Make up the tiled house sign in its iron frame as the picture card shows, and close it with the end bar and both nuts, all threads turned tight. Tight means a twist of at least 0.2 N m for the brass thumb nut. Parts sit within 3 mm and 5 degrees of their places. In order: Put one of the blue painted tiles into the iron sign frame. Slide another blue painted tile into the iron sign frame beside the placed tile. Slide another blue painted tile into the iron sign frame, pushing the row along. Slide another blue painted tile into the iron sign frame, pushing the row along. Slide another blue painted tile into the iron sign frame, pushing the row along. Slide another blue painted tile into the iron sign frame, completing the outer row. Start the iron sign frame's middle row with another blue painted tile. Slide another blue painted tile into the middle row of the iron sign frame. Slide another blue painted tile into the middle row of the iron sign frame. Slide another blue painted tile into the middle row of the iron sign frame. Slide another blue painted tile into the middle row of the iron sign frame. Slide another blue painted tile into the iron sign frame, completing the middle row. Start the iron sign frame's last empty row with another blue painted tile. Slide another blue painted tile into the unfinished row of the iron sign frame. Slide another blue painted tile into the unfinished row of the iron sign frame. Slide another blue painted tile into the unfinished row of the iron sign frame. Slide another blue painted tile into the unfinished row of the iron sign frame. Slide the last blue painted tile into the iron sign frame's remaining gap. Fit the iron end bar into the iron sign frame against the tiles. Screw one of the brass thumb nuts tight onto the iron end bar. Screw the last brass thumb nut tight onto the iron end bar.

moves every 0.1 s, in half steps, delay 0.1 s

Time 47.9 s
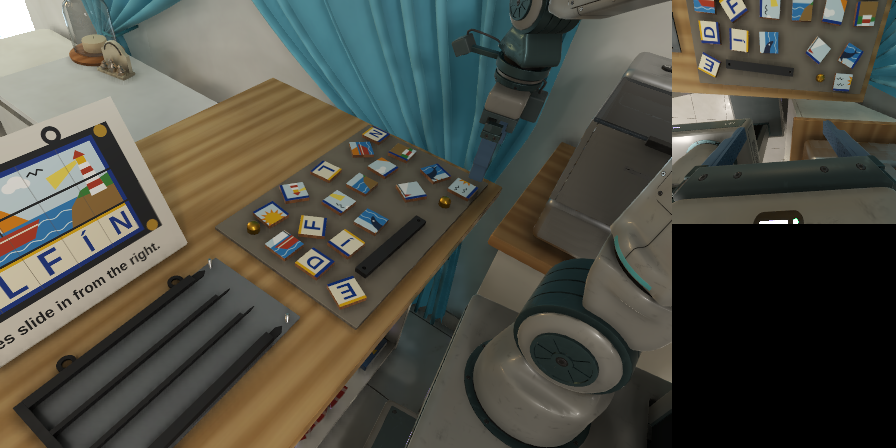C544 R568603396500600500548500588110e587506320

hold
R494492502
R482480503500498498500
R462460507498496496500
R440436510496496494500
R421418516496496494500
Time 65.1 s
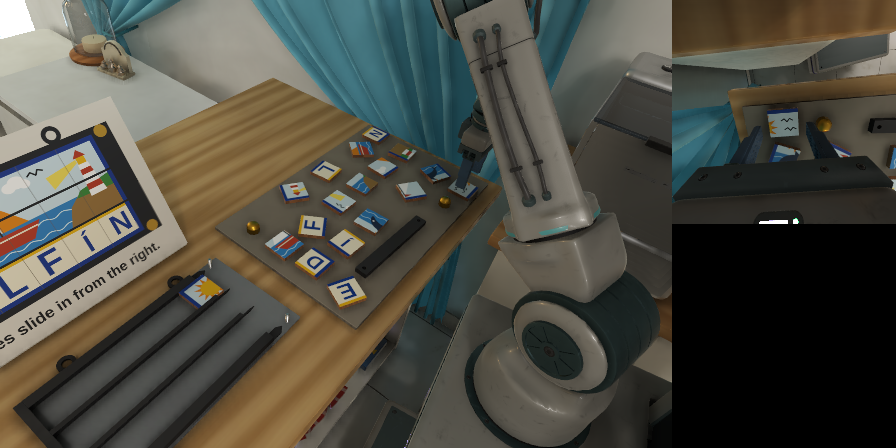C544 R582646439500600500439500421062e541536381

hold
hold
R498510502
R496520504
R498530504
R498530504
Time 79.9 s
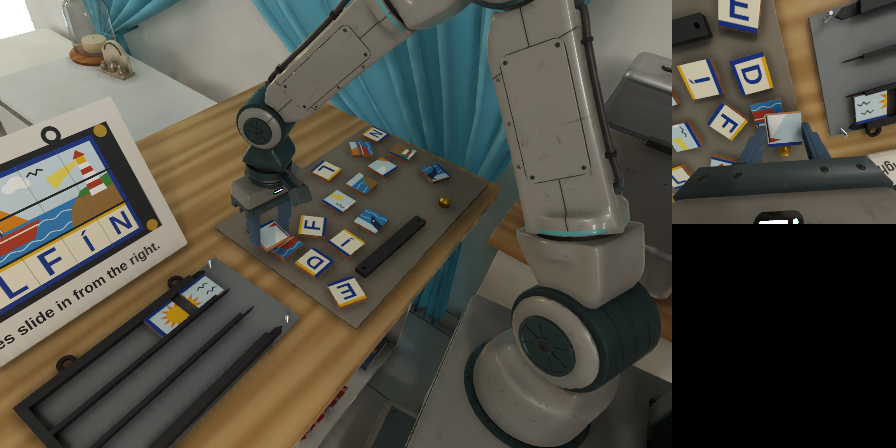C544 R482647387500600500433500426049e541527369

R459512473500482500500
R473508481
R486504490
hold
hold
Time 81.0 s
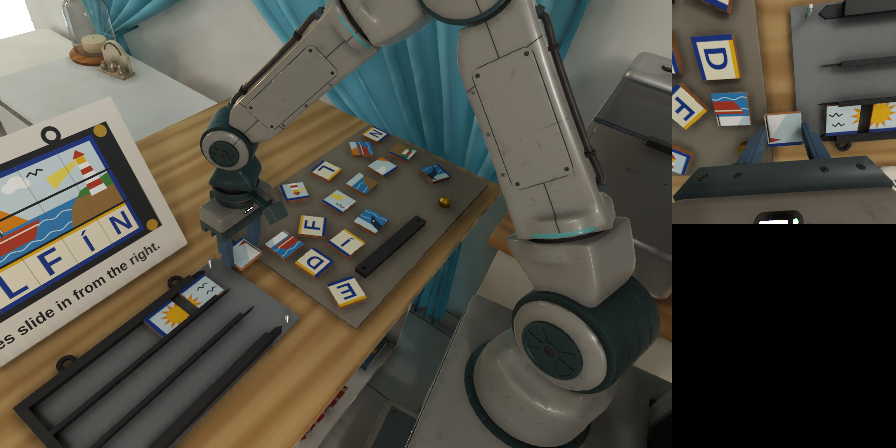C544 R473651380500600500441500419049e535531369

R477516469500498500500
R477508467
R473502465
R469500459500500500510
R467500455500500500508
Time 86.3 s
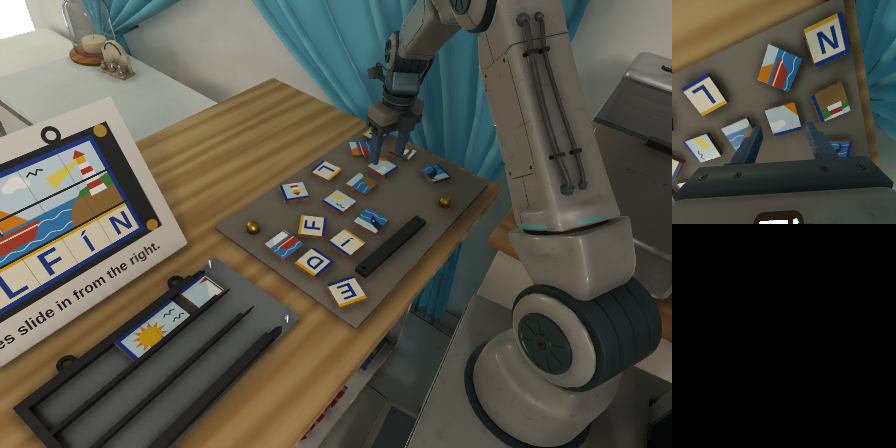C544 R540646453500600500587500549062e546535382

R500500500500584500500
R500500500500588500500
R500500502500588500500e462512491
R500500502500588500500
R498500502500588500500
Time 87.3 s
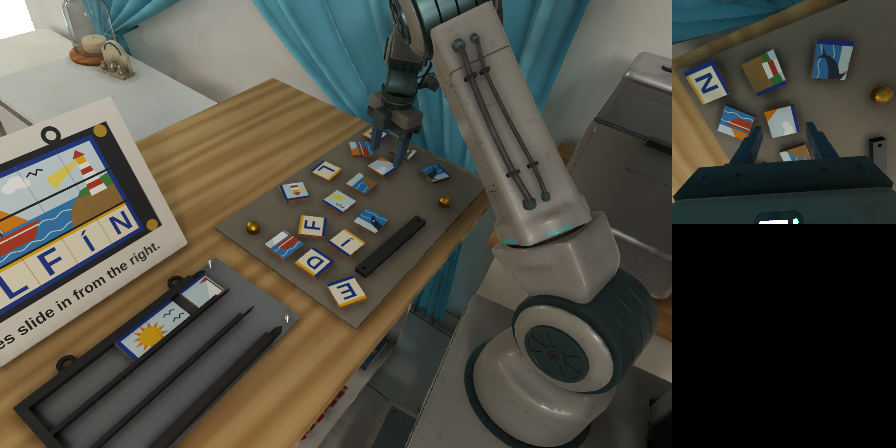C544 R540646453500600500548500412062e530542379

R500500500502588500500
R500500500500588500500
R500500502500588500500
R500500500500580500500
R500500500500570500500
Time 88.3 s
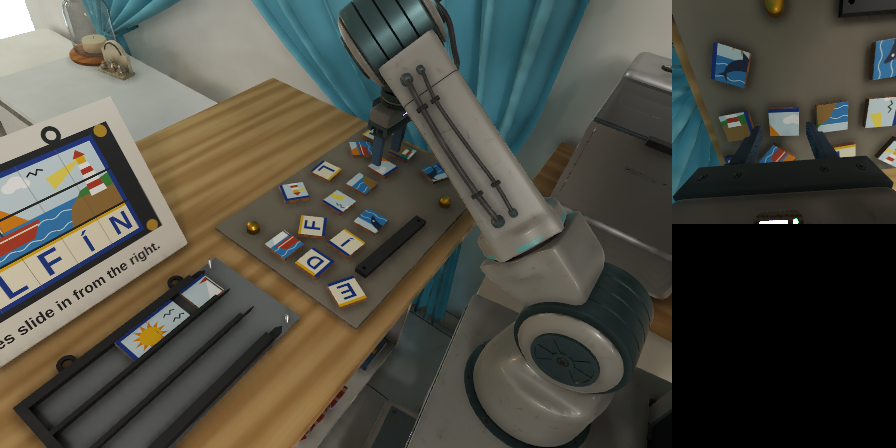C544 R540646453500600500435501424062e520549377

hold
R500500500500500500500
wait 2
R500510500
R500520500
R500530502
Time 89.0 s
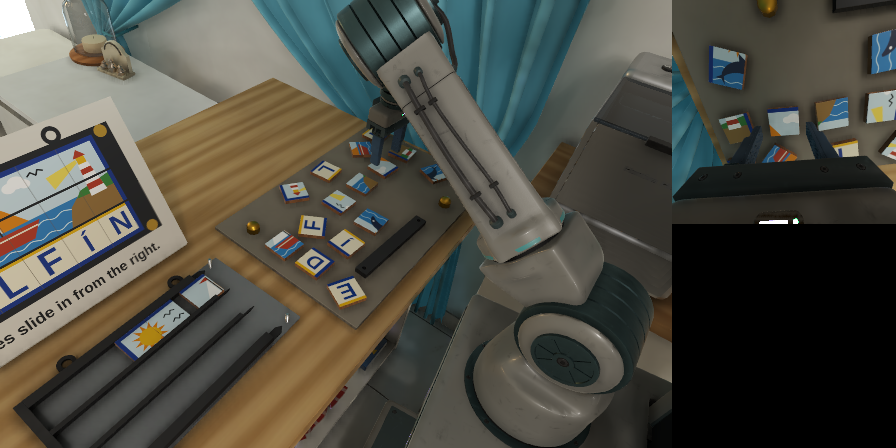C544 R539648453500600500433500426062e519550377

R500530502
R498526500
R498516500
R500508500
hold
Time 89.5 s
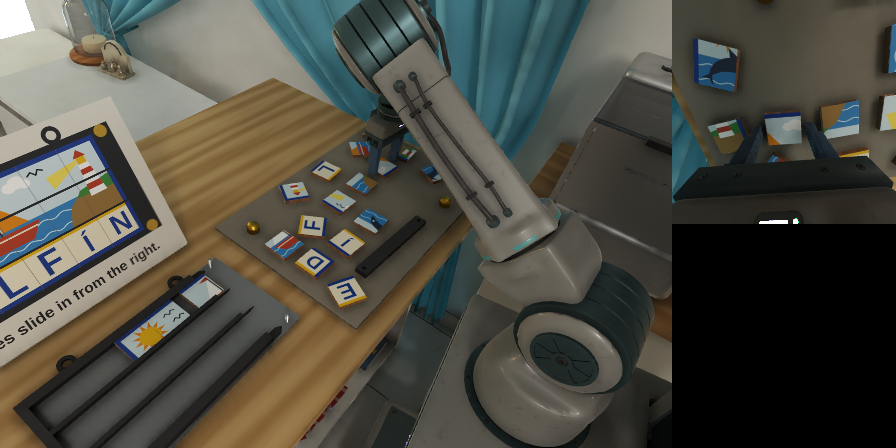C544 R539654454500600500433500426062e519553379

hold
R500500500500500500479
hold
hold
hold
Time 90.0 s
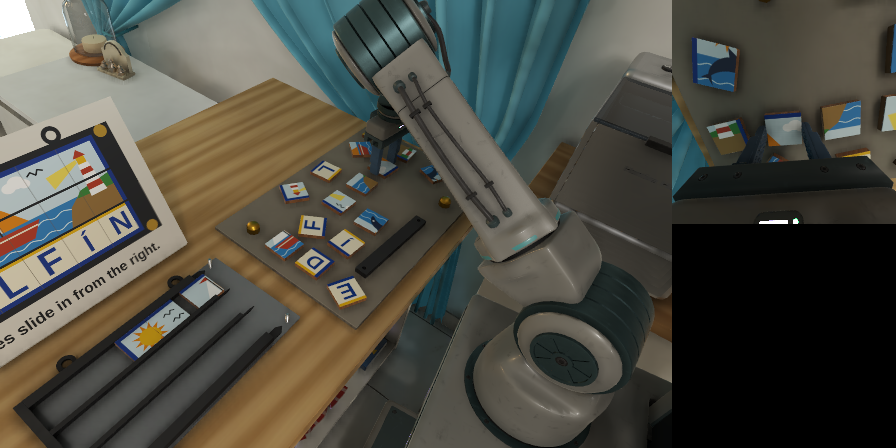C544 R539654454500600500433500426049e519553379

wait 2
R500486500
R498470496
R488456486500498500500
R475454473500494500500
R463464459500484500500
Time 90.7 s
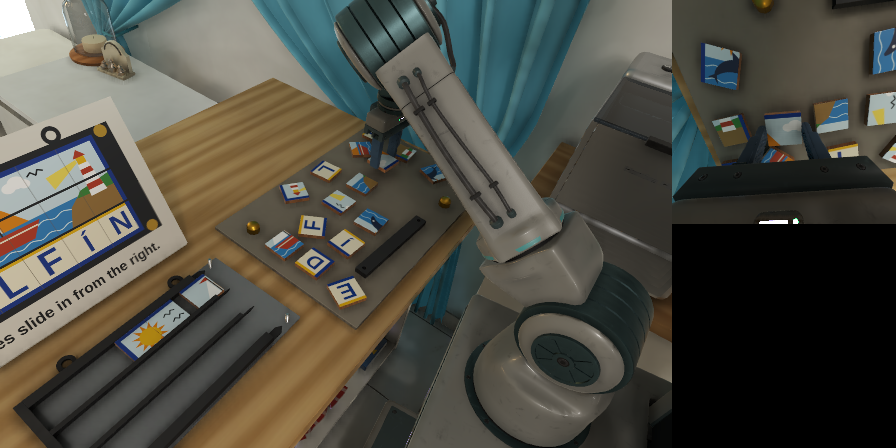C544 R538647452500600500433500425049e519550377

R456478451500470500500
R452492446500456500500
R450496446498444500500
R452498446498430500500
R452500446498418500500e505470462
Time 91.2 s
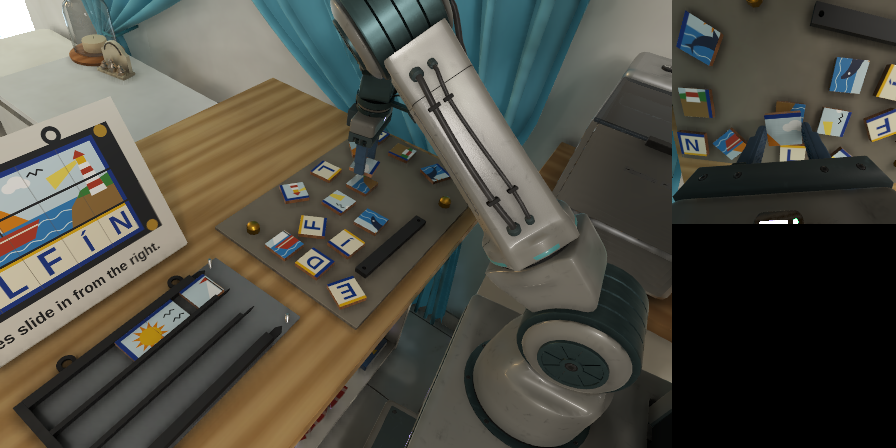C544 R526643439500600500465500406049e517541365

R452500446500412500500
R450500446500410500500
R452498446500410500500
R450500446498410500500
R452500446498410500500
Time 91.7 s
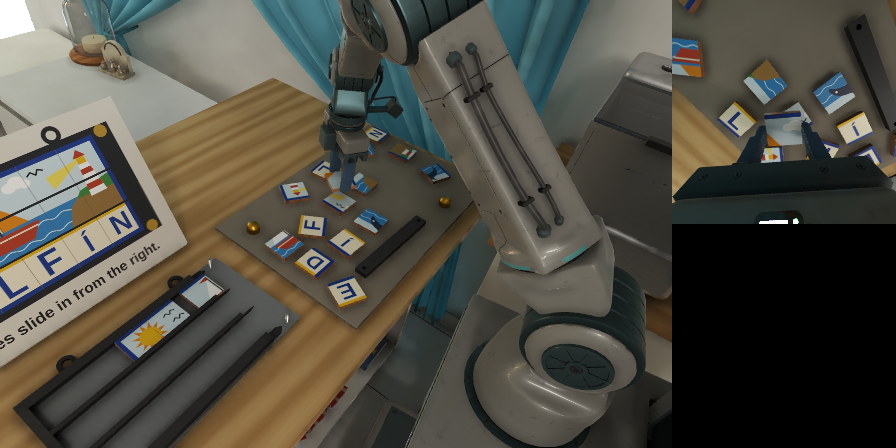C544 R513643425500600500543500410049e520532356

R452500446500410500500
R452500446500410500500
R450500446500408500500
R450500446500408500500
R452500446500410500500
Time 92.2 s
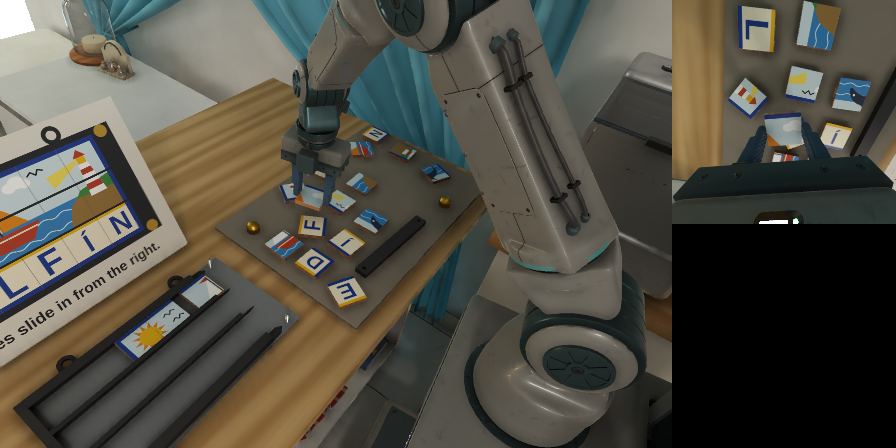C544 R500644411500600500596500471049e525527350

R452500446500410500500
R450502446500410500500
R452504446500414500500
R452508446500420500500
R452512448500432500500
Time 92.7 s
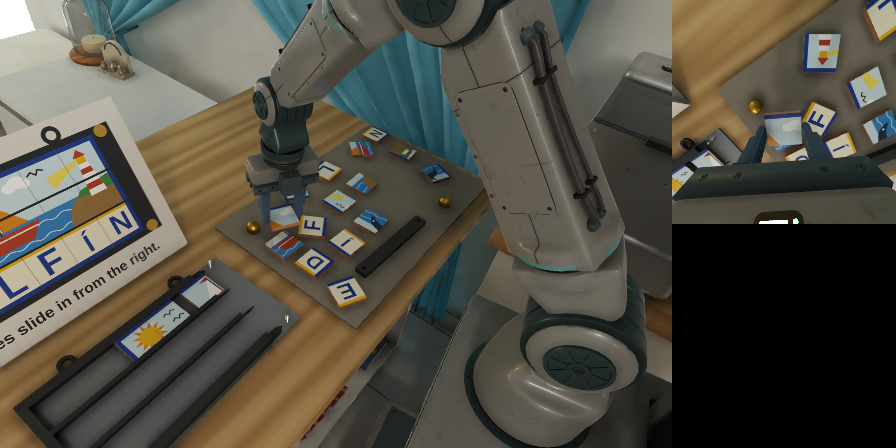C544 R486644395500600500583500555049e527524347

R452514448500444500500
R454516448500458500500
R456514451500470500500
R465510463500484500500
R479506475500494500500e484506485
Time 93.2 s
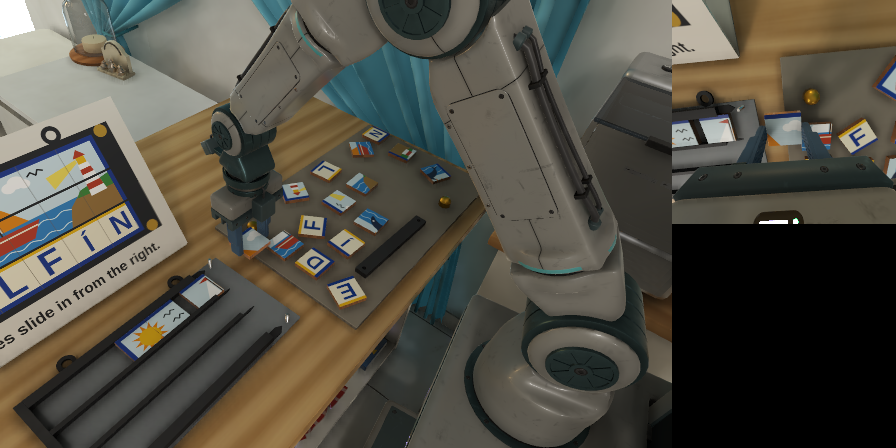C544 R475648383500600500559500581049e522526344

R490504488
hold
hold
hold
hold
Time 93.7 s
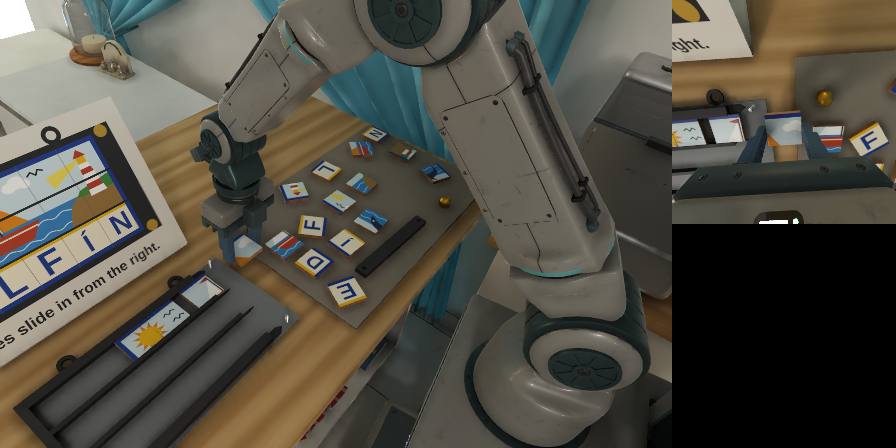C544 R474649381500600500559500581049e521527343

R496508494
R490516486
R485526478
R483526473
R479520469500498500500
R477510467
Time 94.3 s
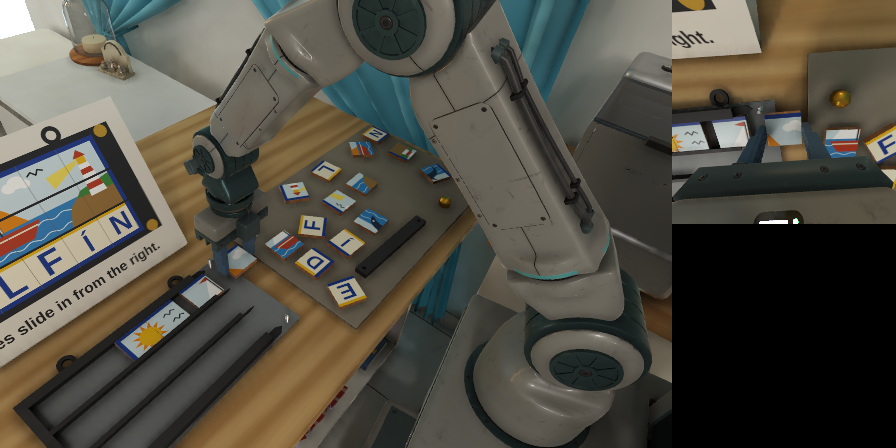C544 R471653377500600500559500581049e518529342

R473502463
R471500459500500500510
R467500455500500500508
R467502453
R473502463
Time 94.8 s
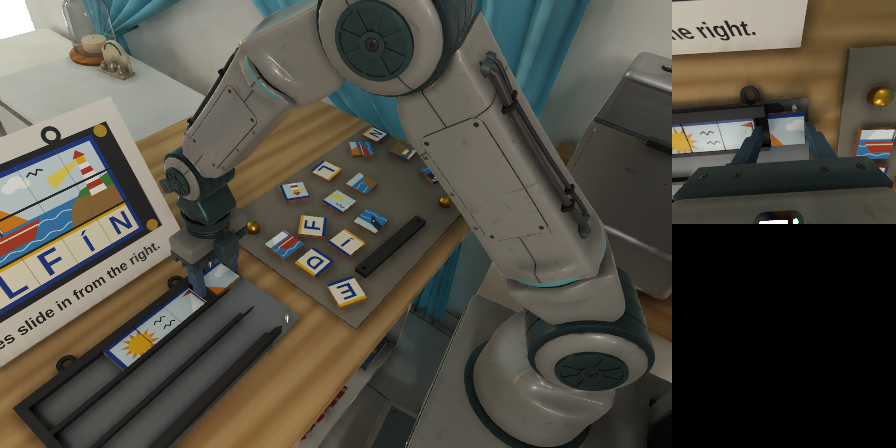C544 R463654366500600500558500581057e513531335

R483500477
R492498490
hold
hold
R500500500
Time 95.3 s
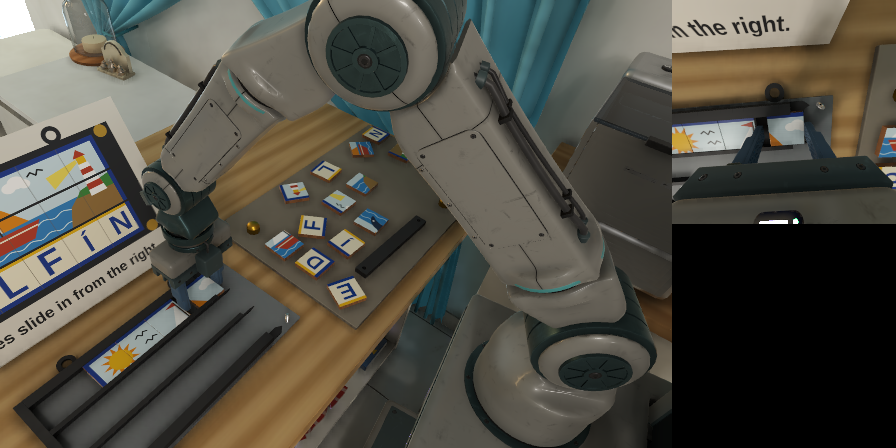C544 R460654361500600500558500581057e513531333

R500498500
R500486500
R502470504
R513456516500496500500
R531450533500490500505
R556460560500474500500
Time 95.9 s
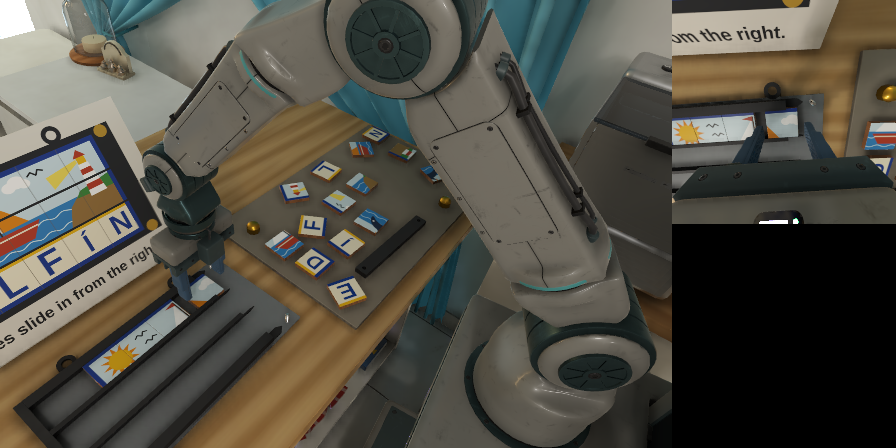C544 R461648364500600500557500582058e516528333

R575478582500454500500
R585492595500438498500
R587498595500428498500
R587500595500422500500
R589500597500420500500
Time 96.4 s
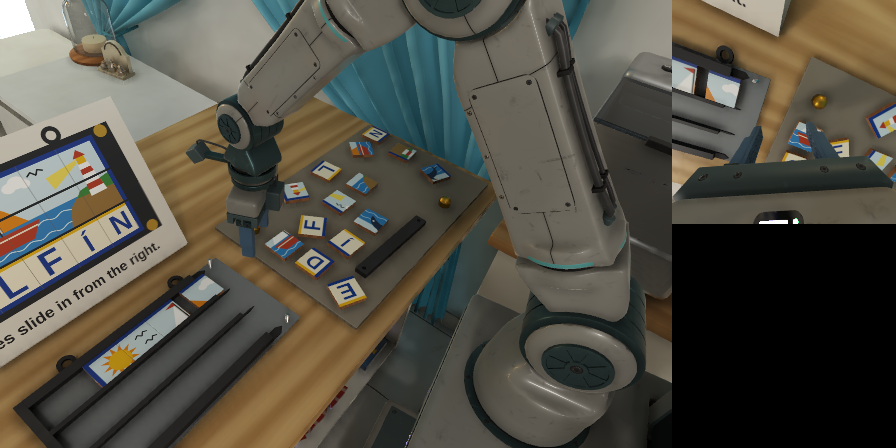C544 R482643385500600500511500599062e529522346

R589500597500420498500
R587502595500422498500
R583508593500422500500e544508555
R581510589500426500500e542510553
R568510574500438500500e538512549
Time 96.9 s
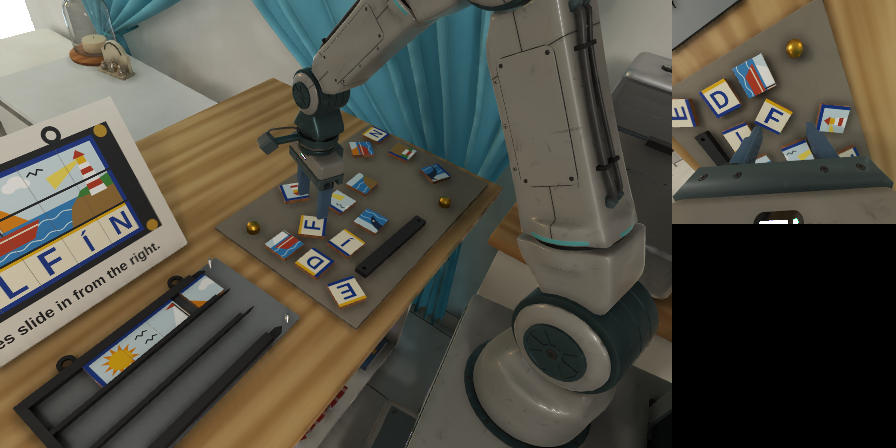C544 R504644410500600500443500582062e542522362

R554510560502454500500e533510541
R537508539502474500500e521508527
R523504525
R510502510500498498500
hold
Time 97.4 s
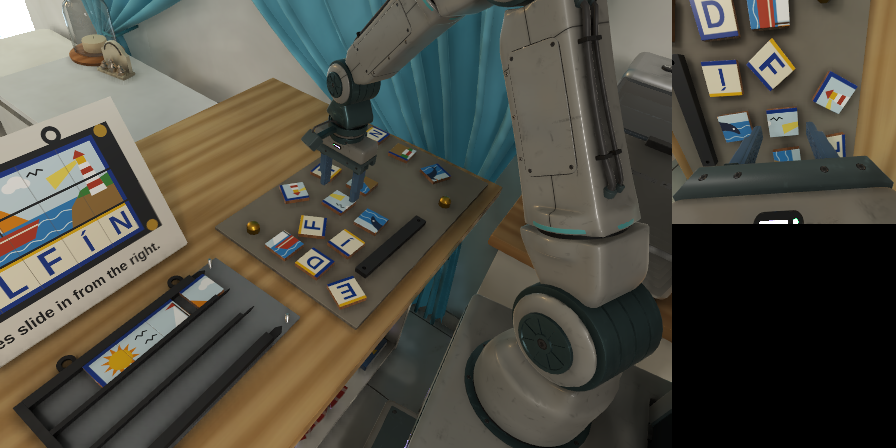C544 R515646422500600500422500563062e550525371

R500500500500500500500
hold
hold
hold
R500510498
R502520498
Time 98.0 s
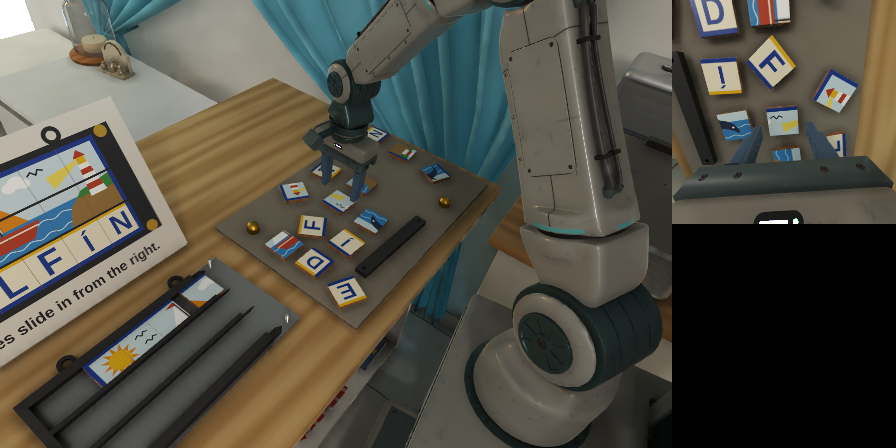C544 R515646422500600500422500563062e550525371

R502528498500498500500
R502530500
R500524500
R500516500
R500508500
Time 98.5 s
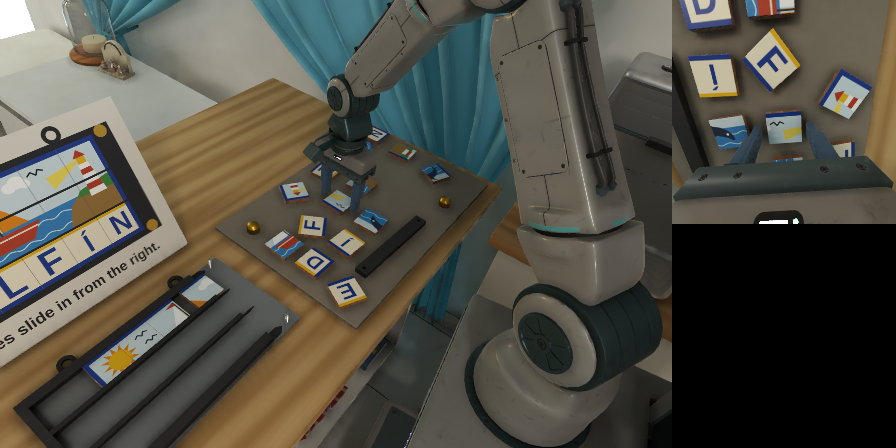C544 R515653422500600500422500562062e548528374

hold
hold
R500500500500500500479
hold
hold
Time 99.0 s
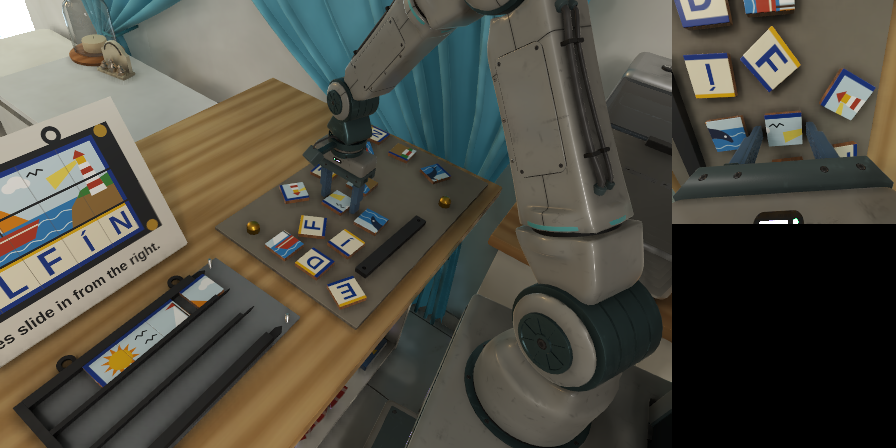C544 R515654422500600500422500562053e548528375

hold
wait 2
R500484500
R498468498500502500500
R485454483500506500500
R467454467500514500500
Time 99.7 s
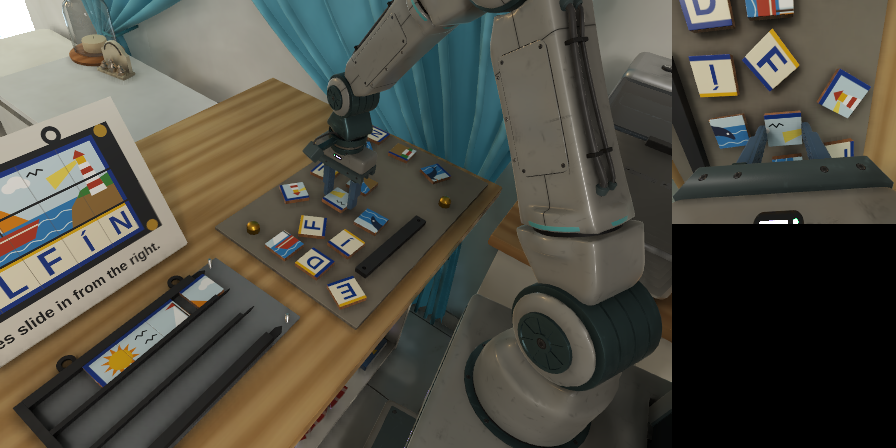C544 R515651422500600500422500563049e549527373

R448464448500538500500
R434480436500560500500
R428494430500578500500
R426500430498586500500
R428502430498590500500
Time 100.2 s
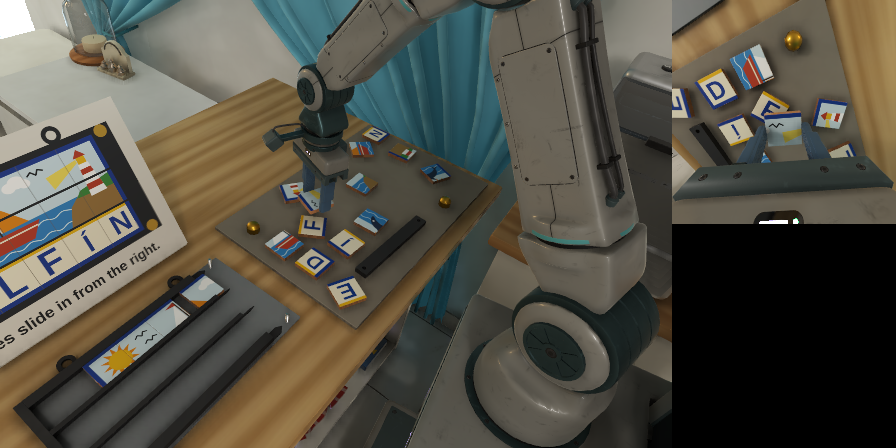C544 R500644407500600500460500592049e539522359

R428504430500592500500
R428510430500592500500
R430516432500588502500
R436520438500576502500
R446518446500560500500
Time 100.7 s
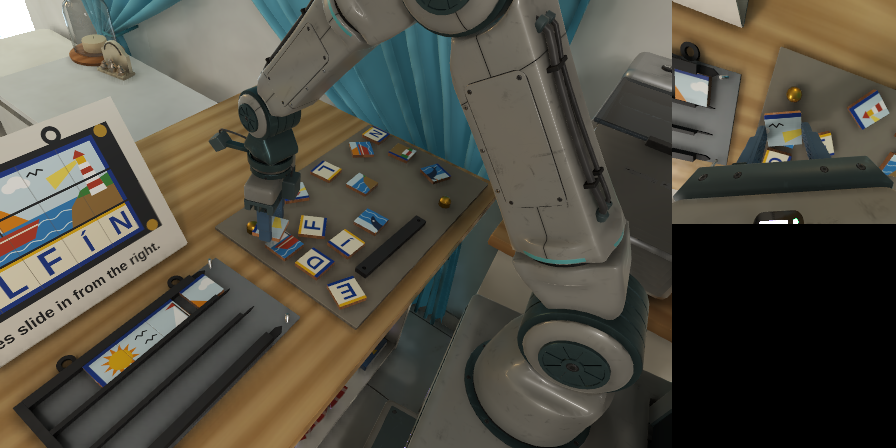C544 R481646389500600500538500592049e525525347

R461514461500536500500
R475510477500516502500
R490504490
R498502496
hold
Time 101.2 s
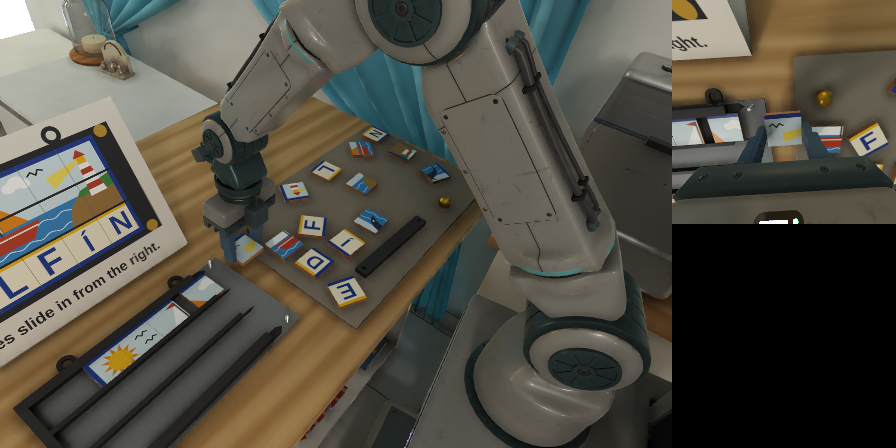C544 R474649381500600500559500581049e521526343

R500500500
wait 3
R494508492
R489516484
R483524477500500498500
R481526475
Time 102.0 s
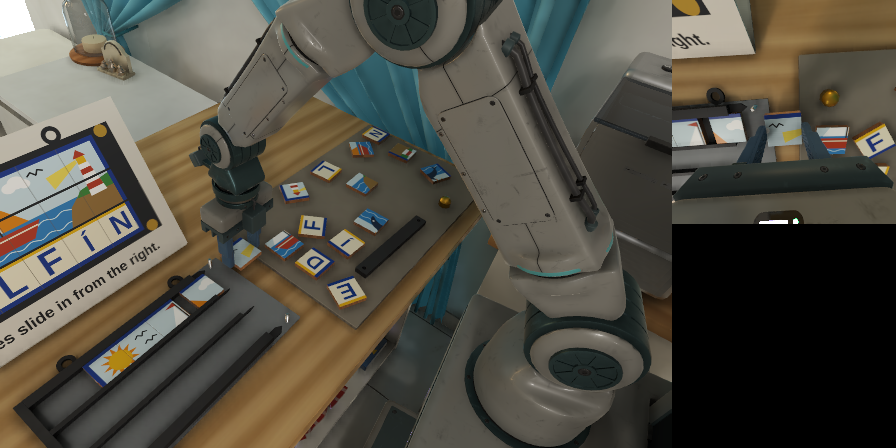C544 R473651379500600500558500581049e520527343

R479520471
R475510467
R473502463
R471500457500500500510
R465500453500500502508
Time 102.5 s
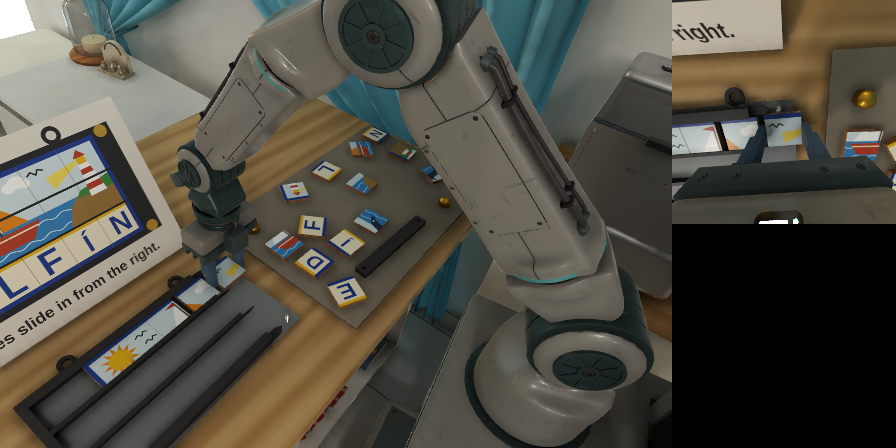C544 R467655372501600500558500581049e515530339

R465500453
R473500463
R483500477
R492500490
hold
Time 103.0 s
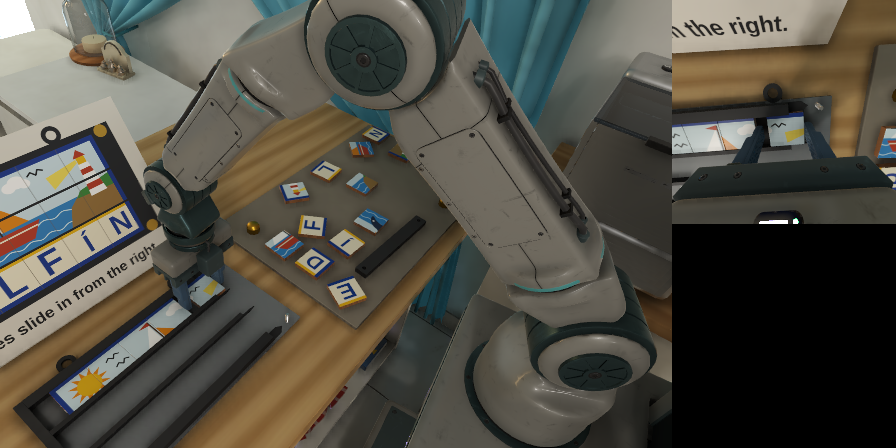C544 R460655362500600500558500581057e512531333

hold
hold
hold
R500486500
R502468504
R507454516500496500500e524480493
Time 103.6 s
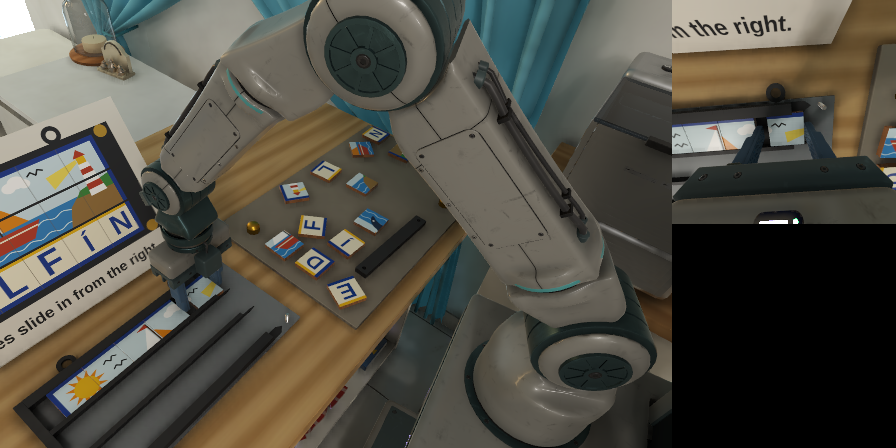C544 R460654361500600500558500581057e513531333

R515452530500490500505e528478503
R523462545500476500500
R530478557500460500500
R532490563500442498500
R532496563500428498500
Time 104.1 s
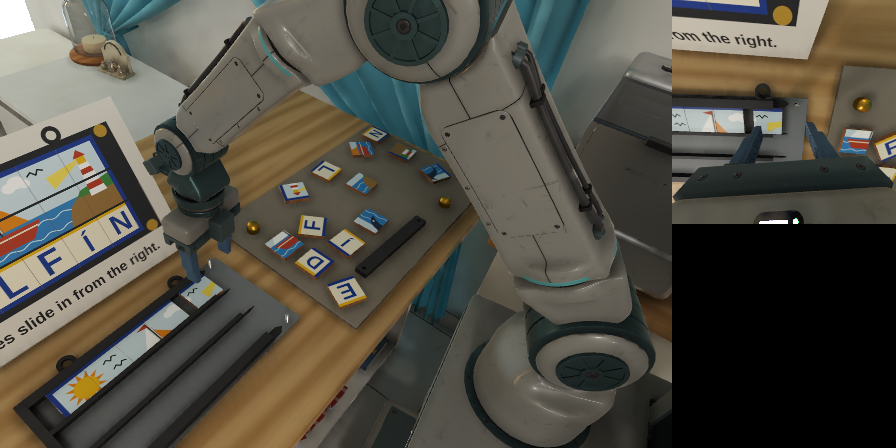C544 R464644370500600500544500590062e520526336

R532498563500418500500
R532500563500410500500
R532500563500408500500
R532500563500408500500
R532500563500408500500
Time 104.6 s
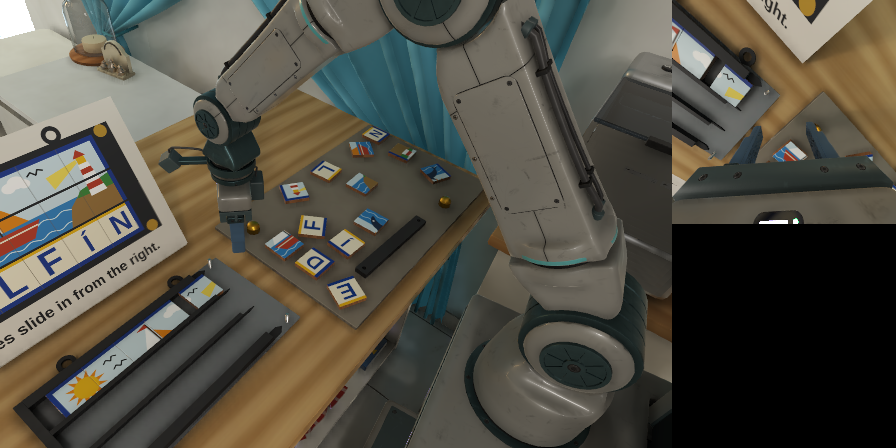C544 R472644386500600500471500596062e526526351

R532500563502408500500
R532502563502408500500
R532502563500408500500
R532504563500408500500
R532504563500410500500
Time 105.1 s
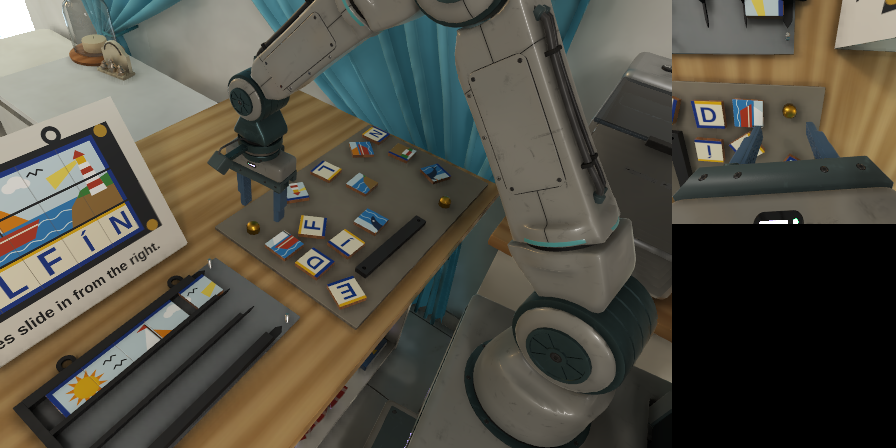C544 R481644405500600500407500535062e537528367

R532506563500418500500
R530508563500428500500e525518541
R530508561500444500500e521518537
R528508555500460500500e521518535
R525506545502478500500
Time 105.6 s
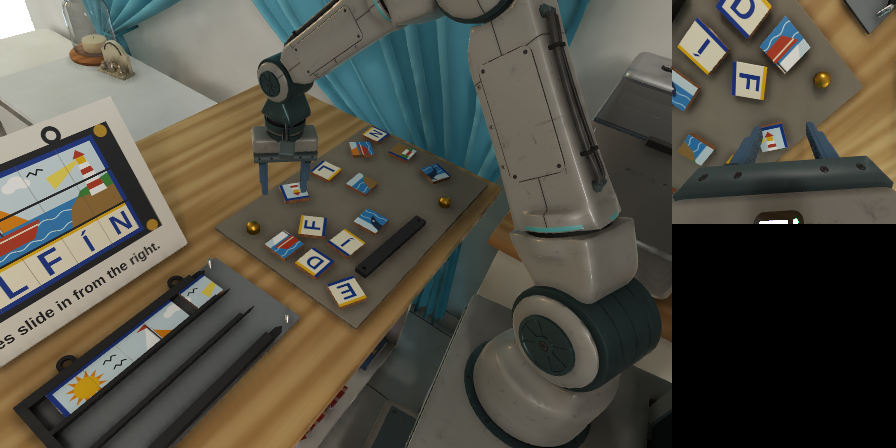C544 R488645419500600500403500476062e543532377

R517506531
R506500514
R502500504500500500500
hold
hold
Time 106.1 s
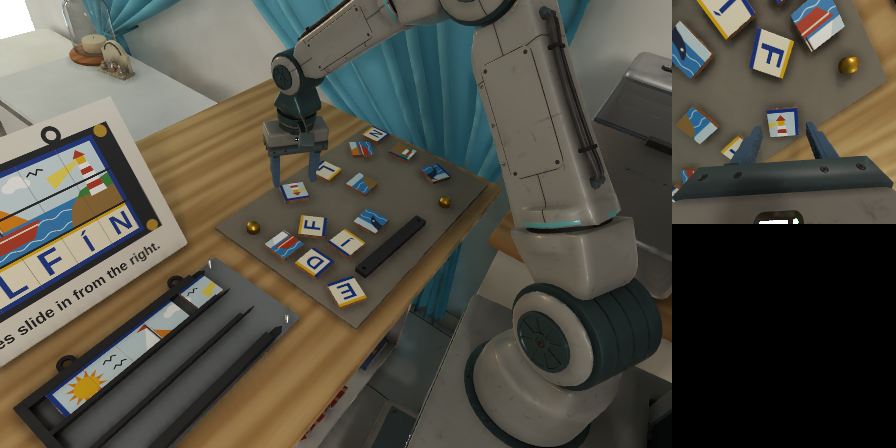C544 R492646426500600500406500466062e545534381

R500500500
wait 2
R500510502
R500520504
R500530504
R500530502
R502524500
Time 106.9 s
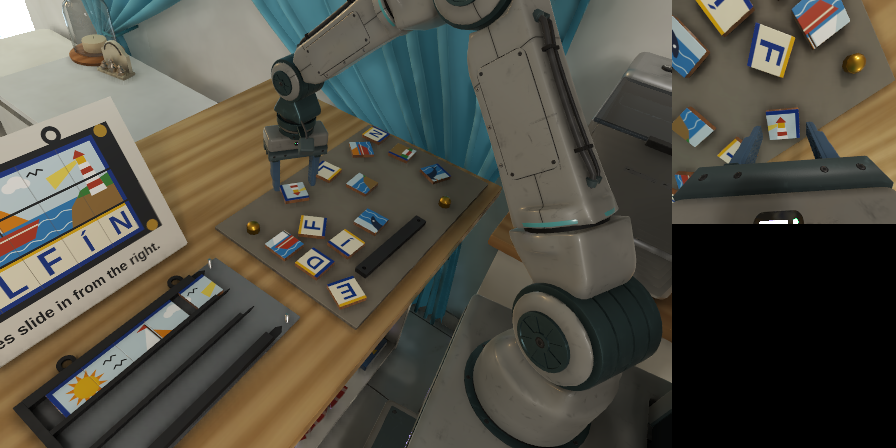C544 R492650427500600500406500466062e544536382

R502516500
R500508500
hold
R500500500
R500500500500500500479
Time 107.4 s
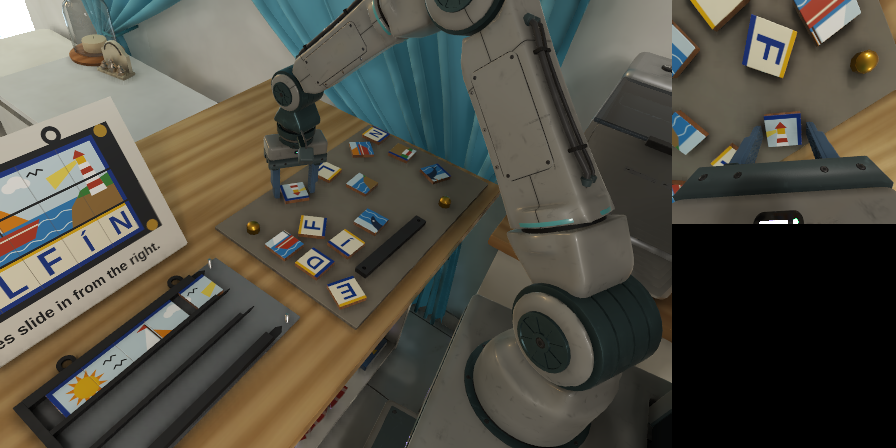C544 R492654427500600500406500466062e543538384

hold
hold
hold
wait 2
R500484500500500500490
R500468498500502500500
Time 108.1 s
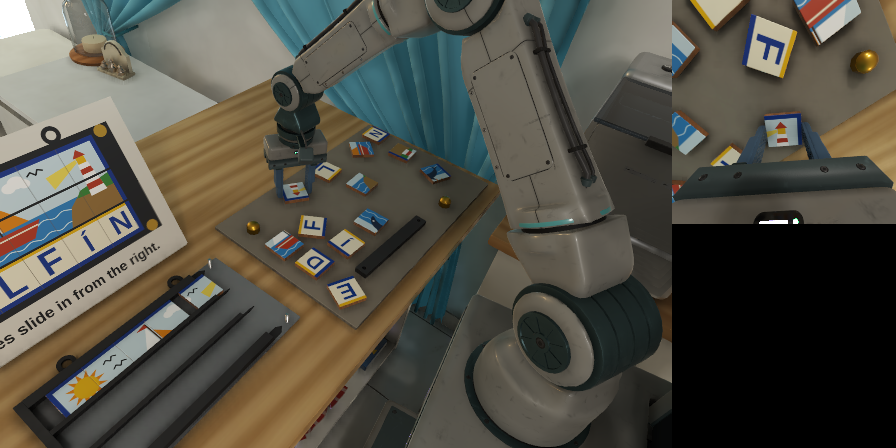C544 R492654427500600500406500466049e543537383

R496460490500504500500
R493462480500508500500
R487470470500520500500
R483480461500538500500
R481488457498556500500
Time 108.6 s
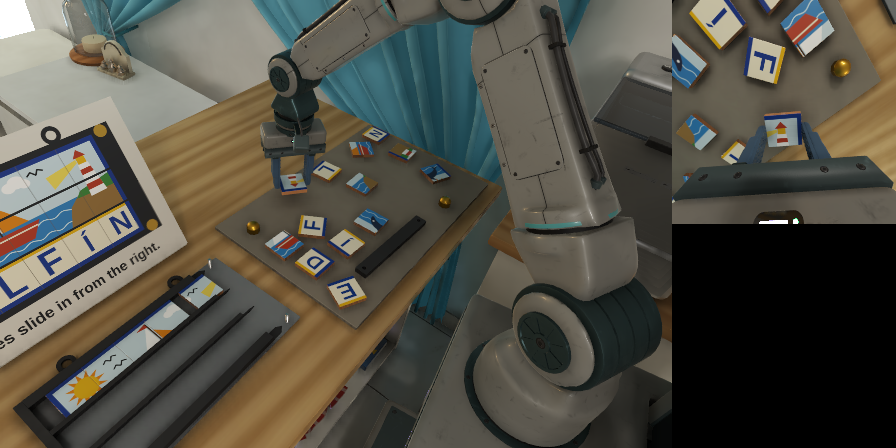C544 R490645422500600500403500477049e543532377

R481492455498572500500
R483494455500582500500
R483498455500588500500
R481498455500592500500
R481500457500592500500
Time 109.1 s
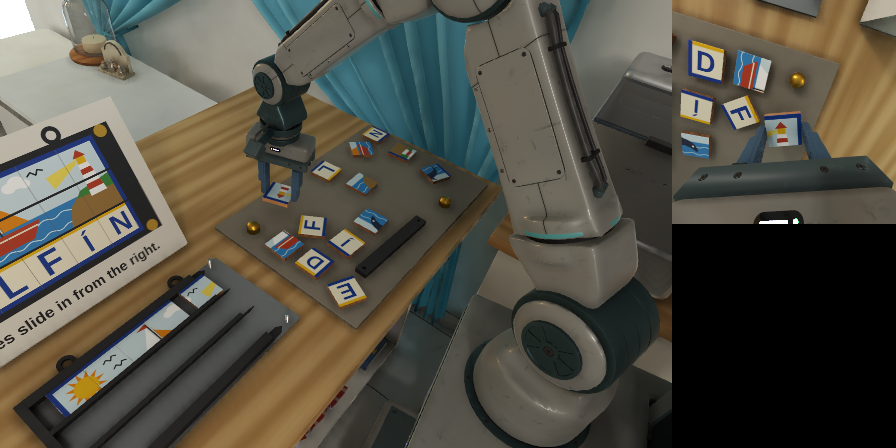C544 R486643412500600500407500537049e538528369

R481500455500592500500
R481502455500592500500
R481504455500592500500
R481504455500592500500
R483504457500592500500
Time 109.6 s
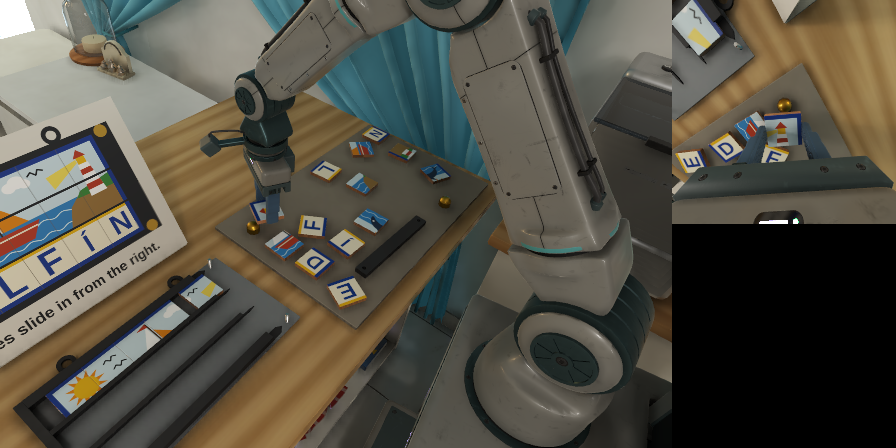C544 R481644400500600500466500594049e531526358

R483506457498592500500
R483512457498584500500
R481514457500572500500
R481514457500556500500e473506461
R483514459500540500500
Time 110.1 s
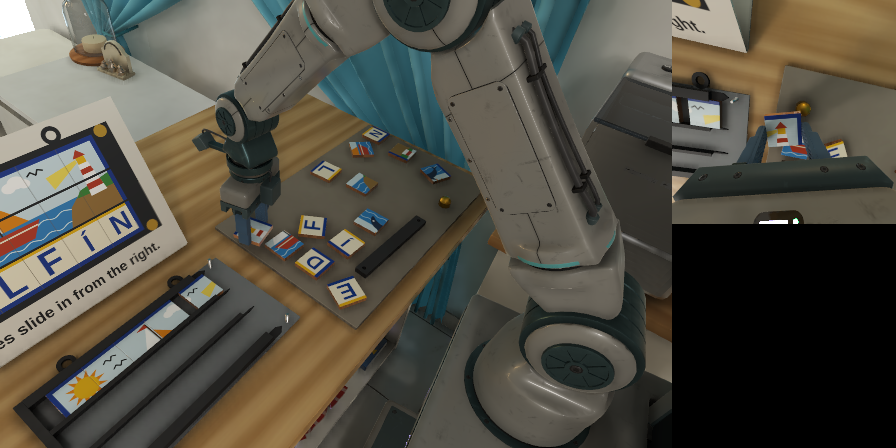C544 R477646389500600500541500591049e524526347

R487512466500522500500
R491510476
R494504486500502500500
hold
hold
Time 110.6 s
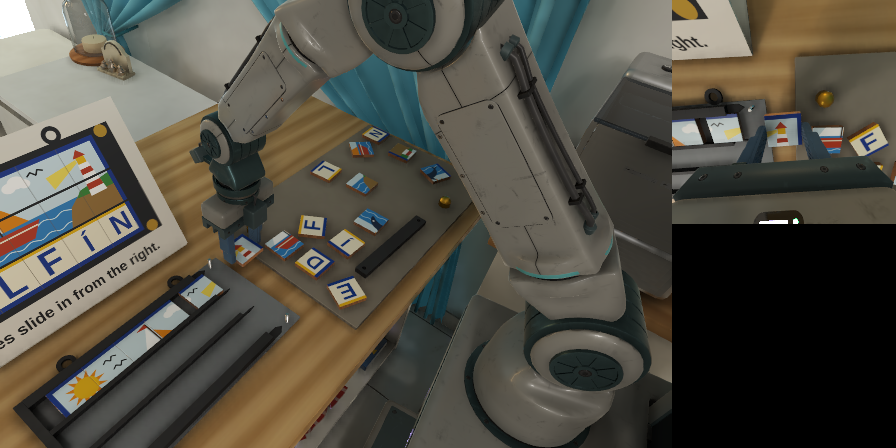C544 R473649381501600500558500581049e520527342

hold
hold
R494508494
R490518486
R485526478
R481526471
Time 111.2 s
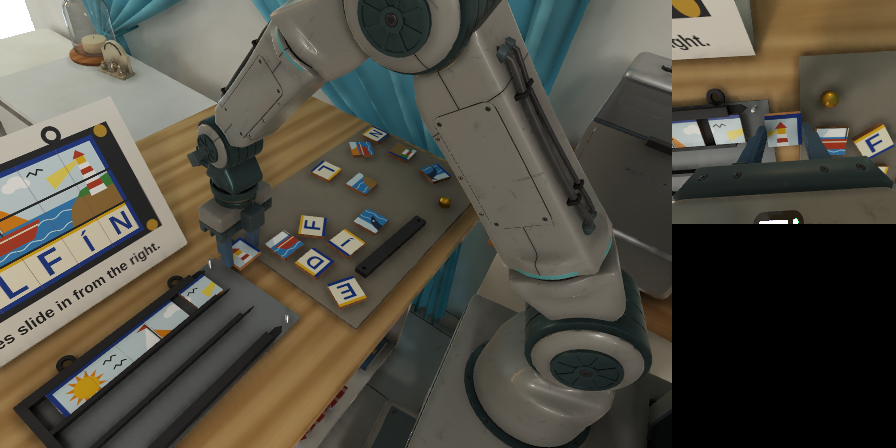C544 R472651380500600500558500581049e519528342

R479518469
R477508469500500502500
R477502467
R475502465500500500510
R477502469500500500508
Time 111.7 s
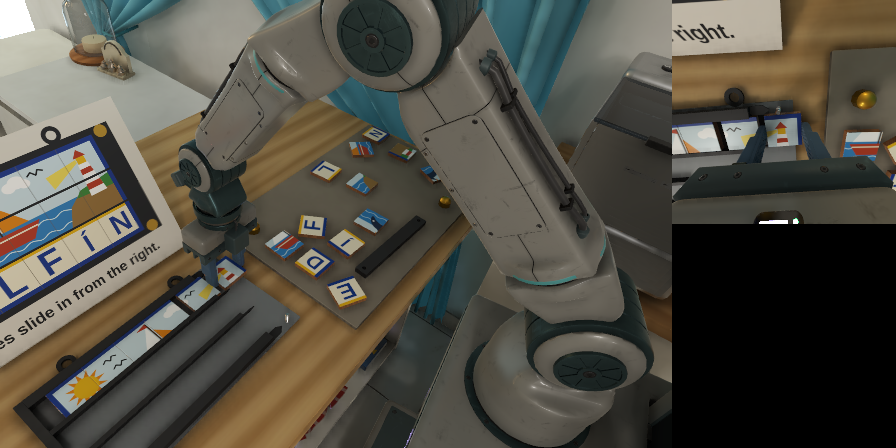C544 R467655372500600500558500581049e515530338

R485502479
R494500490
hold
hold
hold
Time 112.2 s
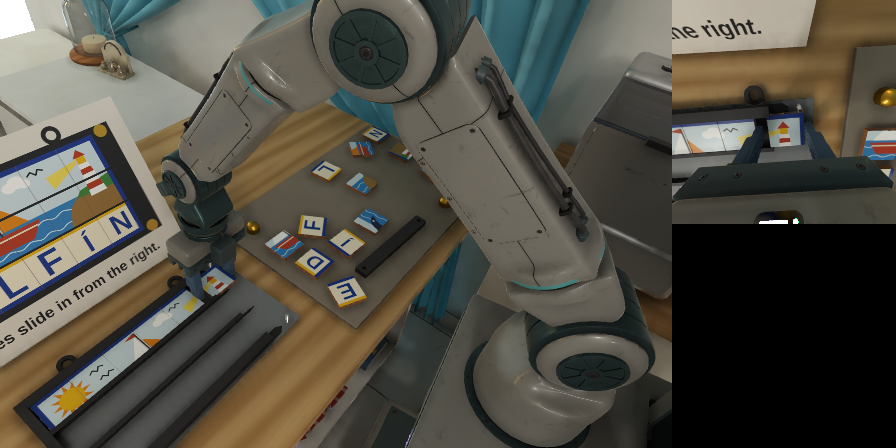C544 R464655367500600500558500581057e514531336

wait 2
R500496502494500506500
R500494500486500510500
R500494500482500511500
R498494498484500511500
R492496492488500510500
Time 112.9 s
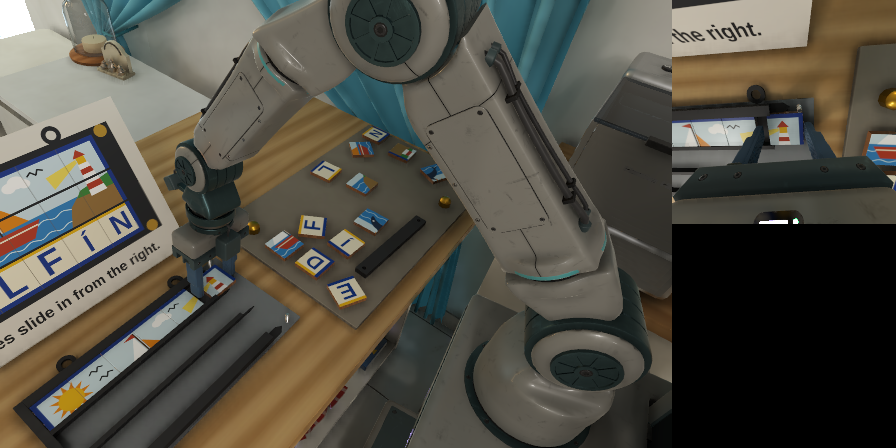C544 R464654367494599490558511581057e516530341

R490496486492500506500
R489500484
R488500486
R492500490
R496500494
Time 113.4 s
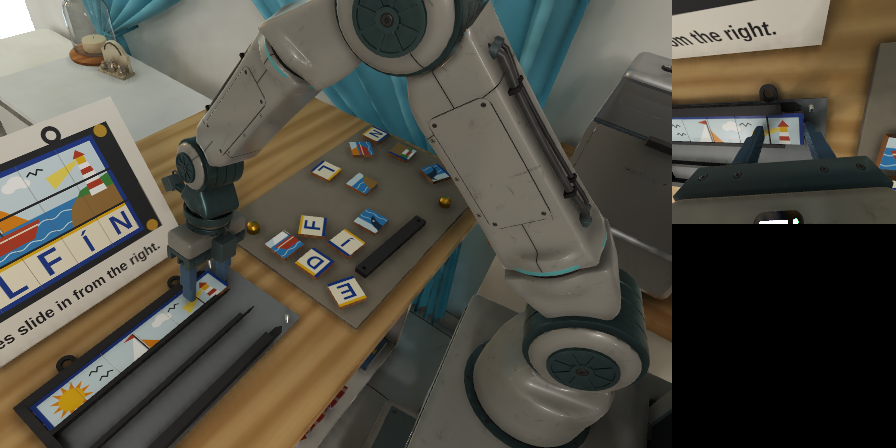C544 R461653364490598486557517580057e518530344

hold
hold
R500484498
R502468500
R516456513500502500500
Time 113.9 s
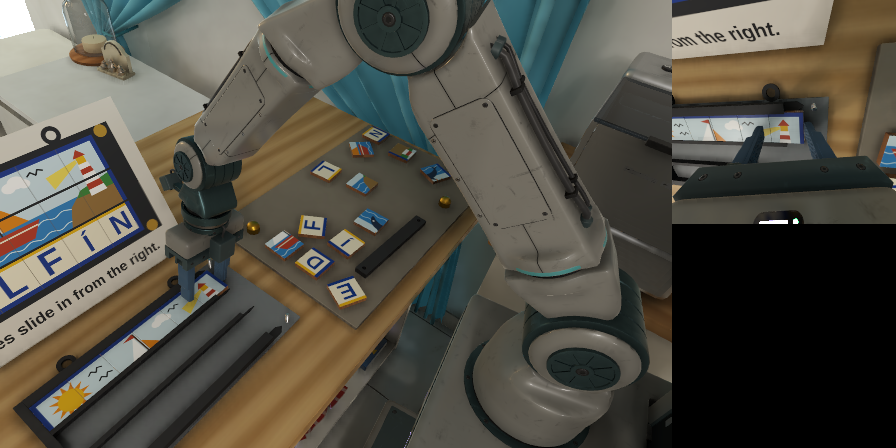C544 R461652363490599486558517580057e518529343

R535456529500508500505
R557466548500518500500
R570482558502528500500
R574494562502540498500
R574498562502552498500
